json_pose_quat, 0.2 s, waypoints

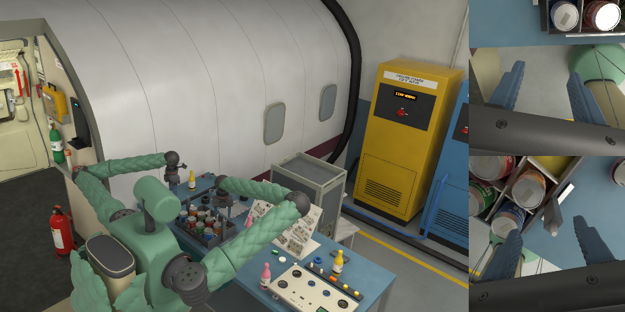R 612 171 172, 1 0 -100, 78 -62 1, 60. L 499 461 240, 0 0 -100, -25 -97 0, 50. Base. Camera -603 -1103 1447, 63 62 -46, 71 -70 3
{"right": {"position": [0.612, 0.171, 0.172], "rotation": [0.002, 0.901, 0.434, 0.004], "gripper": 0.060}, "left": {"position": [0.499, 0.461, 0.240], "rotation": [0.001, 0.992, -0.128, 0.000], "gripper": 0.050}, "base": [0.000, 0.000, 0.000]}

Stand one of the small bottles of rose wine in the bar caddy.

{"right": {"position": [0.620, 0.122, 0.188], "rotation": [-0.001, 0.922, 0.387, 0.000], "gripper": 0.050}}
